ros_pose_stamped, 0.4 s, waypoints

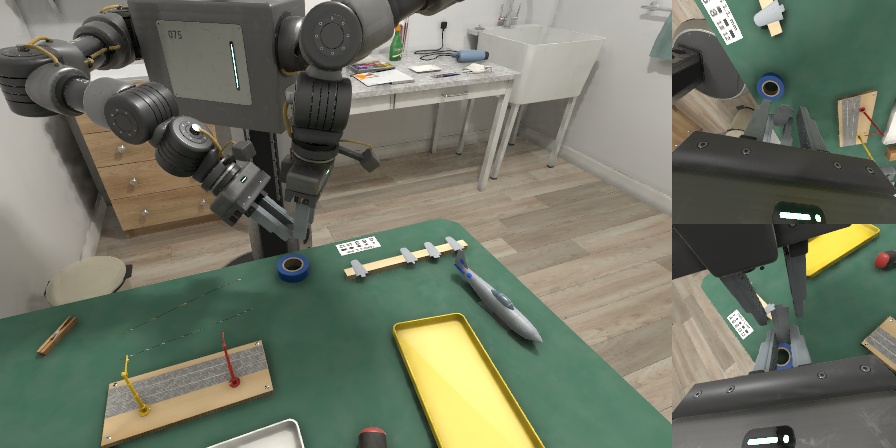R 423 320 125, -8 76 -65, 99 12 2, 17. L 419 352 140, 4 -16 -99, 99 12 2, 38. Camera 886 571 512, -76 -27 -59, -33 95 0
right_pose: {position: {x: 0.4226, y: 0.3205, z: 0.1247}, orientation: {x: -0.599, y: -0.682, z: -0.284, w: 0.310}}
right_gripper: {position: 0.0175}
left_pose: {position: {x: 0.4193, y: 0.3524, z: 0.1396}, orientation: {x: 0.663, y: 0.744, z: -0.046, w: 0.069}}
left_gripper: {position: 0.0375}

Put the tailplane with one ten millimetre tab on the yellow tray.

right_pose: {position: {x: 0.4228, y: 0.3207, z: 0.1243}, orientation: {x: -0.599, y: -0.682, z: -0.284, w: 0.310}}
right_gripper: {position: 0.0129}
left_pose: {position: {x: 0.4192, y: 0.3526, z: 0.1392}, orientation: {x: 0.661, y: 0.746, z: -0.044, w: 0.067}}
left_gripper: {position: 0.0325}
